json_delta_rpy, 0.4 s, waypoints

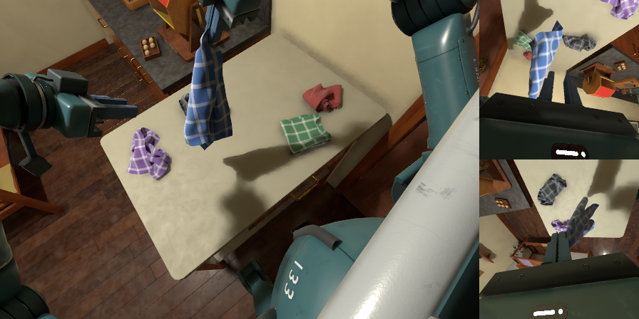R 503 -65 1251, 36 20 -91, -93 0 -37, 2. L 499 137 1203, 24 -60 -76, 94 35 2, 20. Base. Camera 153 85 1505, 41 -17 -90, -56 -83 -9

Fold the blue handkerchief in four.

{"right": {"position": {"x": -0.2, "y": 0.9, "z": 0.2}, "grip": 0.03}, "left": {"position": {"x": -0.5, "y": -0.6, "z": -1.0}, "rotation": {"roll": -0.2, "pitch": 0.5, "yaw": 0.0}}, "base": {"forward": 0.1, "left": -0.1, "turn_left": 0.0}}
